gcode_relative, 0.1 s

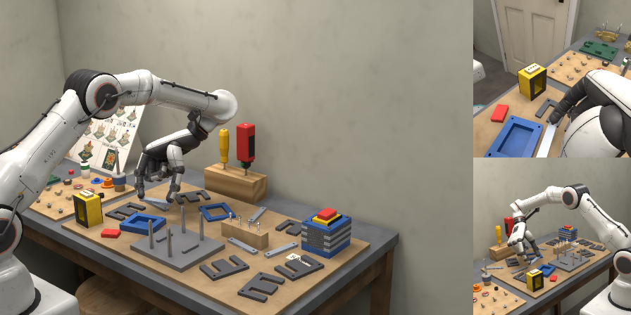R 563 50 884, -48 -13 -87, -26 97 -1, 47, tips 21 17 177, 21 107 178, 9 64 89, -14 60 80, -31 60 72. Base. Camera -441 -1049 1496, 73 59 -33, 62 -78 -2

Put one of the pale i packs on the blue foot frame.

G91 G1 X-0.4 Y0.0 Z0.2 A0.0 B-0.1 C0.0 S31.6
M100 (base) -10.0 0.1 0.0
